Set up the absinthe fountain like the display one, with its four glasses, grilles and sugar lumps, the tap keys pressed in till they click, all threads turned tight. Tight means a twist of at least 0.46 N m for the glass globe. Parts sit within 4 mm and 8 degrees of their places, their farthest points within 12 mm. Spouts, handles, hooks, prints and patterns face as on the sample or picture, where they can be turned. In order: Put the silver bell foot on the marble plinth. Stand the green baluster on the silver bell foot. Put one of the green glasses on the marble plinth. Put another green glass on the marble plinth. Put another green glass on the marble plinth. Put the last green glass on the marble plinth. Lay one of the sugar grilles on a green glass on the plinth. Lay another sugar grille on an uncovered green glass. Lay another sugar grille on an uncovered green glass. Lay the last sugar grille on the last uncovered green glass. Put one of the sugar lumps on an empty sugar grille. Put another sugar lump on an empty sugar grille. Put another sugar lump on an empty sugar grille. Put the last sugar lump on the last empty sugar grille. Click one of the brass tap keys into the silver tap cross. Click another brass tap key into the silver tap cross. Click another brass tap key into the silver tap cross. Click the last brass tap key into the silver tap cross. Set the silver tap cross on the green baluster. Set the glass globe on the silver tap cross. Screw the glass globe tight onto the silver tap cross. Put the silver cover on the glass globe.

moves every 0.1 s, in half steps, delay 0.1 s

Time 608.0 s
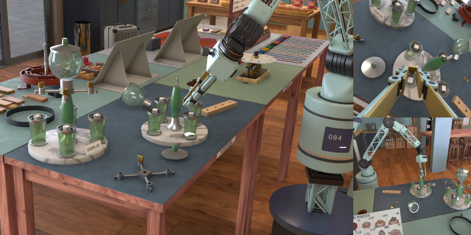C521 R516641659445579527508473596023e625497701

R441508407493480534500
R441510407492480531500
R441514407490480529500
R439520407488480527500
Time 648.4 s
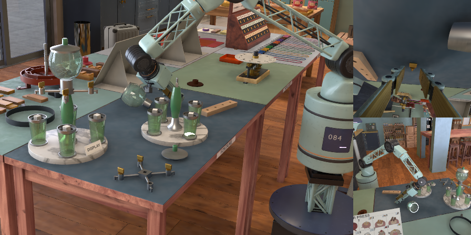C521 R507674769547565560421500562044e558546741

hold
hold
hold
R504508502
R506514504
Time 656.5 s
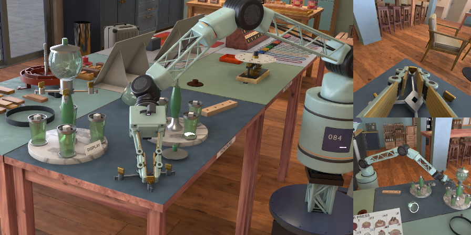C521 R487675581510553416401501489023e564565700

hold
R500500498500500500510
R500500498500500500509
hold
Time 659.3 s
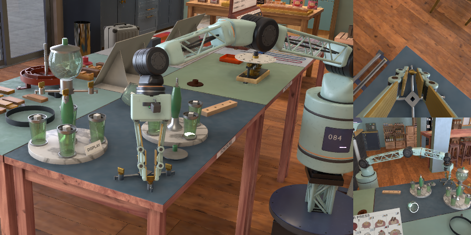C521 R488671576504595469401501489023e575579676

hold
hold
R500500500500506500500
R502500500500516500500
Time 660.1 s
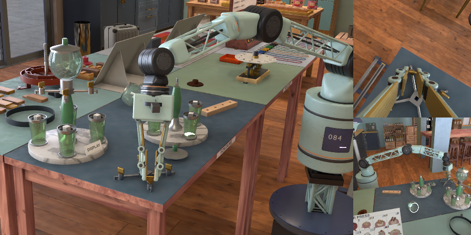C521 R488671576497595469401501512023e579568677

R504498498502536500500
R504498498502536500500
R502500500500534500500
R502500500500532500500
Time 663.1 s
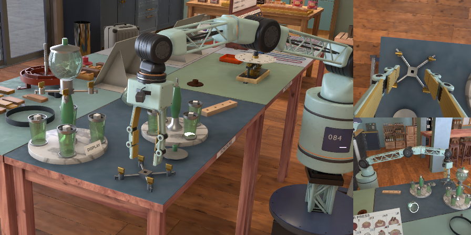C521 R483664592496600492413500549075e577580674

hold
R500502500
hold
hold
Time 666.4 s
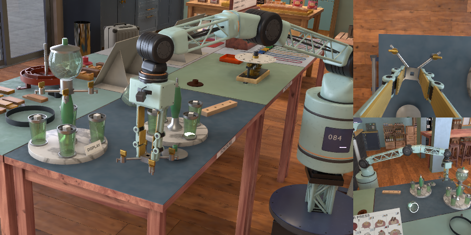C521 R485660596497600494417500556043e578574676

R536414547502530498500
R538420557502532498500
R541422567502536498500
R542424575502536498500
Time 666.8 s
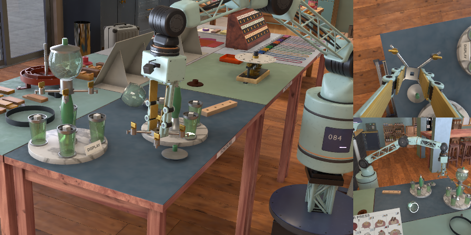C521 R493643606495600496432500573043e586547683

R542430581502536496500
R539434587502536496500
R535440593502538496500
R533444597502538496500
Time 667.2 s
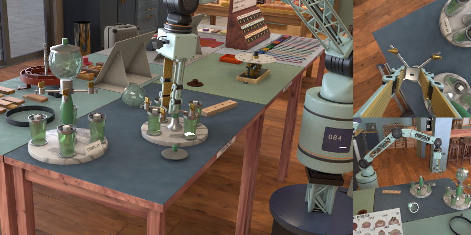C521 R501629624494600496455501589042e596523696

R528450600502536496500
R524456602504536496500
R520460606504538496500
R514464609504538498500
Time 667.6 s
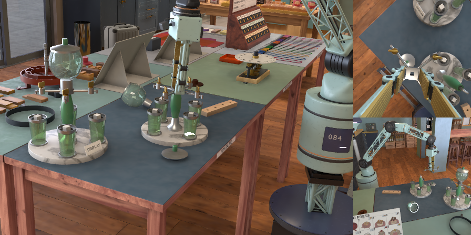C521 R507620645494600498481501598042e605506710

R507470611502536498500
R501476612502536498500
R495482612504530498500
R490490610504522498500
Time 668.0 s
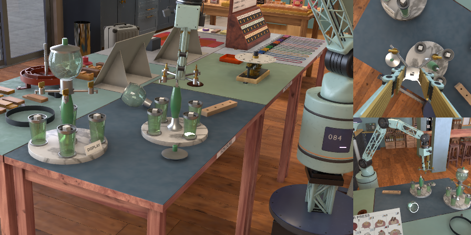C521 R509614668494600499508502600042e611495724

R487502593504514498500
R484514571
R489516539
R493512517
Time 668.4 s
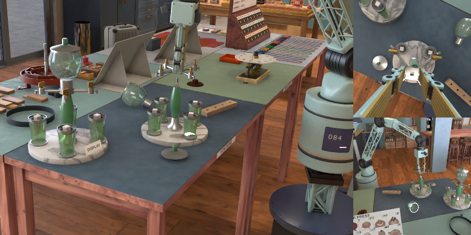C521 R507615686495600500516501599042e612491734

R498504502
hold
hold
hold
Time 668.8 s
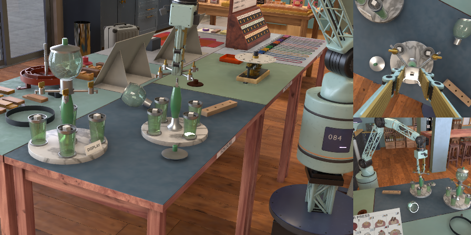C521 R506617687495600501516499599042e611491734

R500500500
R502506502498500502500
R502514502
R502516502498500502500
R500520500
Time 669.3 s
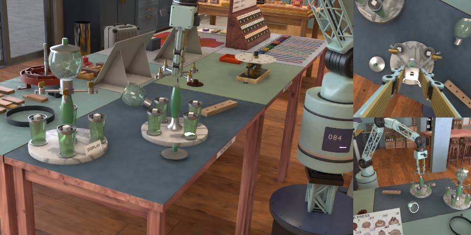C521 R507618687494600500516501599042e611491734

R502518500
R500518500
R500518500
R500518500
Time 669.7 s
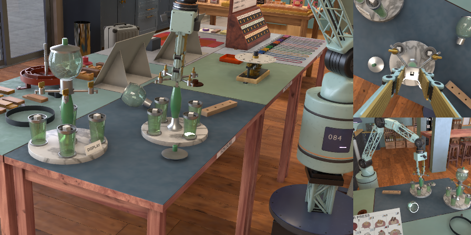C521 R506624687494600500516501599042e609492734

R502518500
R500516500
R500514500
R500512500
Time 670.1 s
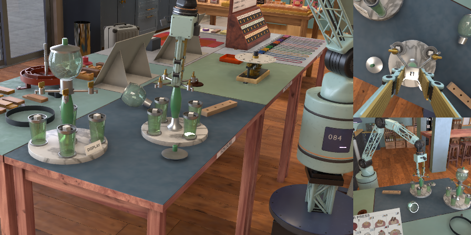C521 R507628687494600500516501599042e608493733

R500506500
R500502500
hold
hold
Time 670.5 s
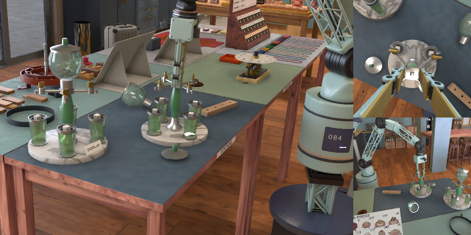C521 R507629687494600500516501599042e608493733

R500502500500500500514
hold
hold
hold
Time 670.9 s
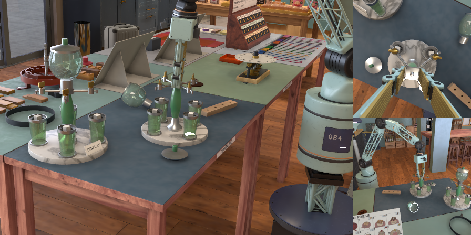C521 R507629687494600500516501599048e608493733

hold
hold
hold
hold
R498478504
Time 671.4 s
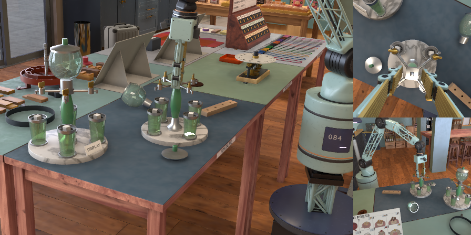C521 R507629687494600500516501599057e608493733

R493456512
R477438534
R459440559
R446452578
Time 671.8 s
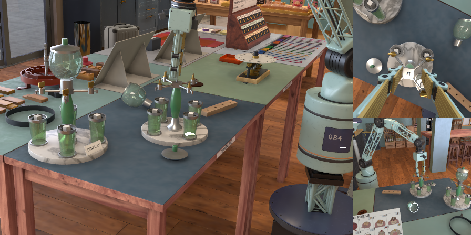C521 R503620692493600500516501599057e609492735

R439464586500500498514
R433478589500502494500
R431486591499502492531
R431496591499502488500
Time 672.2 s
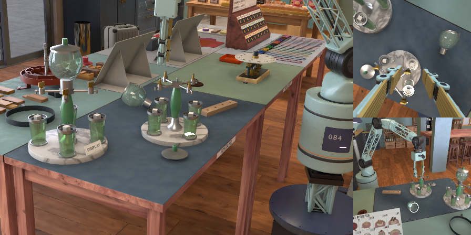C521 R491613710497600499517501599068e603494744

R431502591499502486530
R429510589499502486500
R429516587499502486525
R429524587499502486500
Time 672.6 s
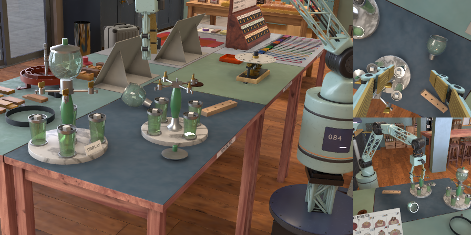C521 R476613728507600497518502598108e587505752

R429532585499502486525
R436540579499502488500
R440546572499502488510
R449556562499502488500
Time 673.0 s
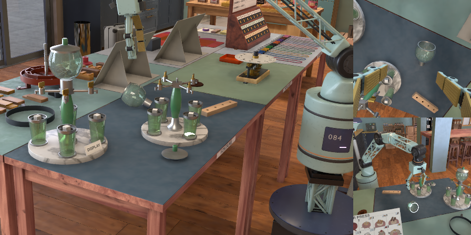C521 R463619745517598495519502598141e568525761

R455568557499500488500
R466578550501500488500
R477594540501500492500
R492602527500500494500
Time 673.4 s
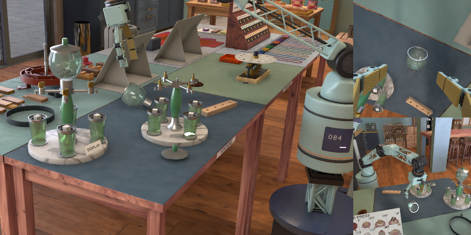C521 R454635757526596494520501598141e550554768

R503590516
R508568505
R508538499
R502518500
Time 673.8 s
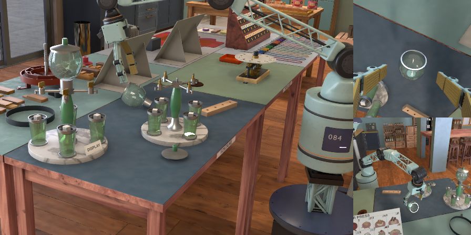C521 R455650759528596494520501598141e548557769

R500506500
hold
hold
hold
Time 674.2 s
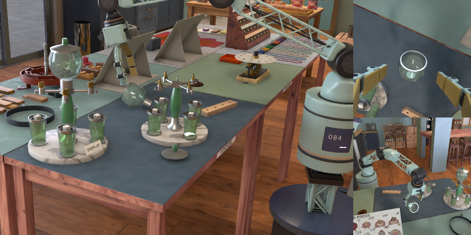C521 R455651759527596494520500598141e549556769

R506514498
R512530499
R514540497
R512540497
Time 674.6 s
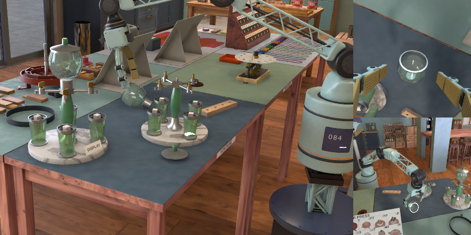C521 R456655759527596494520500598141e549554769

R510538497
R510538499
R510534499
R508530499
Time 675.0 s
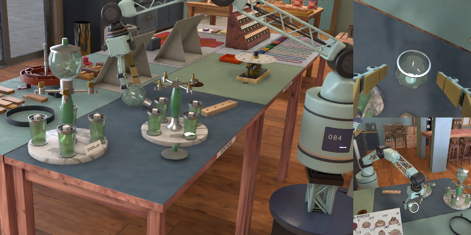C521 R459663759527596494520500598141e550553769

R508526499
R506524498
R506522498
R504520498
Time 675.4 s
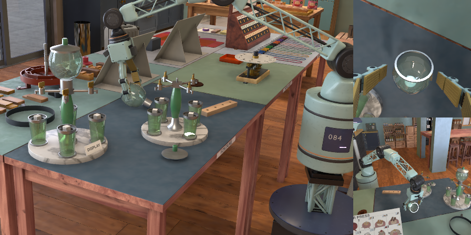C521 R460670758527596494520500598141e550553768

R504510500
R502504500
hold
hold
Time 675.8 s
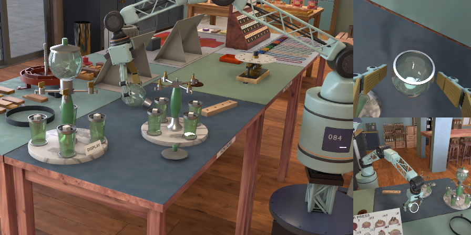C521 R461671758527596494520500598141e550553768

R500500500500502500461
hold
hold
hold
hold
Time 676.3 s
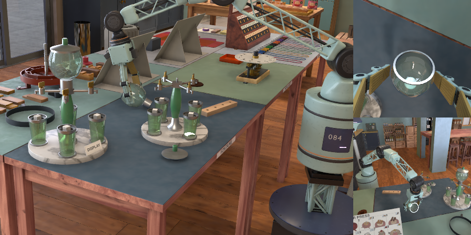C521 R461671758527596494521500598112e550553768

hold
hold
R500500500500500500495
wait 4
R500478500
R502454500500498502500
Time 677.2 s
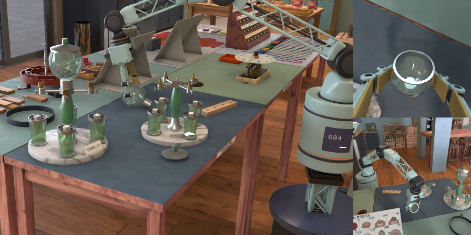C521 R461671758527596494521500598106e550553768

R510420499494492506500
R518402495489486509500
R529400494483482513500
R535414489479478514500
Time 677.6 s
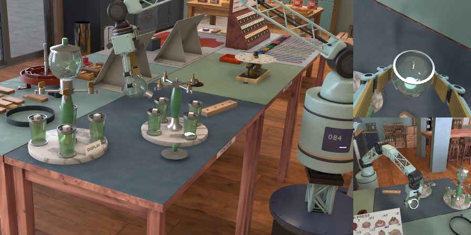C521 R463658758523597492515505599106e556541769

R541428487479474514500
R543432485481474515500
R546436481481476517500
R548438478481476519500
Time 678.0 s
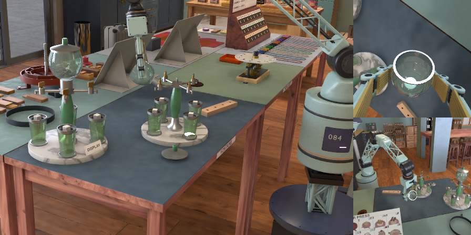C521 R471642755513597481496520598106e571520773

R550442474483474519500
R552446470483474519500
R553448466485474519500
R551450462484476521500
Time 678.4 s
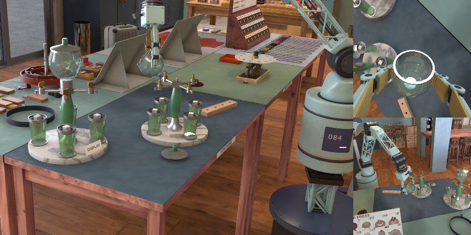C521 R481630749502595470474530592106e588502775

R549454458484476521500
R548456456484476521500
R548458450486474521500
R544458447486476523500
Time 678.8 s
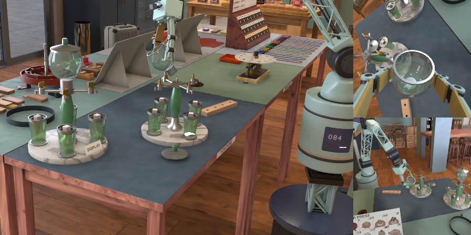C521 R492621741492591459453533582106e603490775

R541462443488476525500
R537464441488476525500
R533466434488478525500
R529468432488478525500
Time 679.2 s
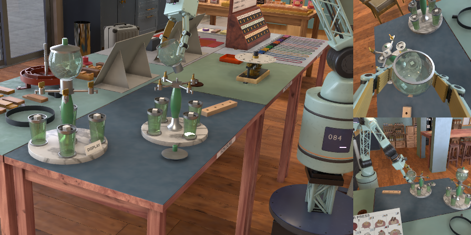C521 R501613729483584449434528569106e617481774

R525470432490478527500
R520472429490478529500
R516474425490480529500
R512476421490482529500
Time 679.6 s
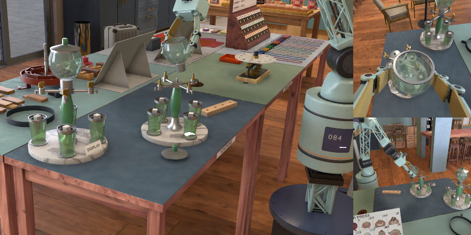C521 R507607712473575439418514555106e627476770

R505478410492484525500
R501480406494486522500
R496488417497490512500
R493496441496496506500
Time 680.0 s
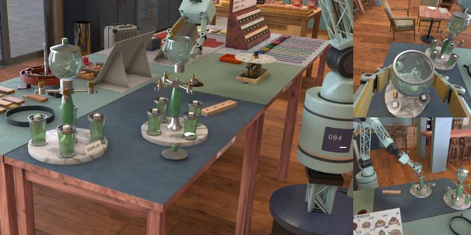C521 R508603696467568434411502546106e629475765

R494502467
R497504486
R498500498
hold
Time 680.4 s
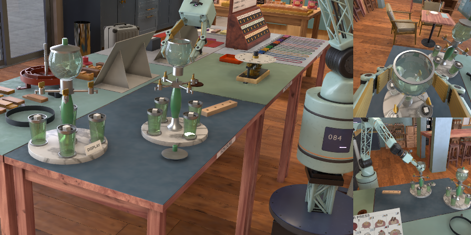C521 R507604688467566432410500544106e628476762

hold
hold
hold
R500506500
R500514500
